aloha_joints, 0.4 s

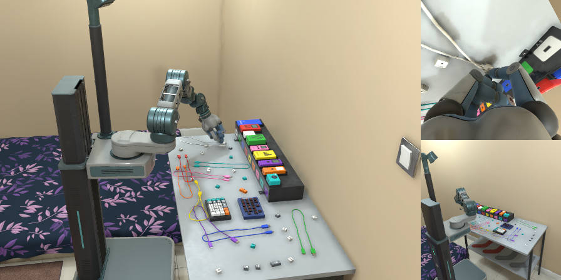R joints 11 -86 60 79 39 34 65, 515 358 36, 51 -13 -85, 83 -20 52, 0, tips 0 21 128, 9 0 153, 0 -19 96, -9 0 153. Torso joints 586. Base. Camera 322 -1707 1115, 6 89 -46, 100 -6 2
[0.191, -1.507, 1.045, 1.377, 0.684, 0.592, 1.127, 0.00, 0.000, 0.021, 0.128, 0.009, 0.000, 0.153, 0.000, -0.019, 0.096, -0.009, 0.000, 0.153, 0.586, 0.000, 0.000, 0.000]

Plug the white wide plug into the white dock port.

[0.188, -1.505, 1.064, 1.373, 0.677, 0.580, 1.139, 0.00, 0.000, 0.027, 0.122, -0.008, 0.000, 0.141, 0.000, -0.023, 0.098, 0.007, 0.000, 0.141, 0.586, 0.000, 0.000, 0.000]
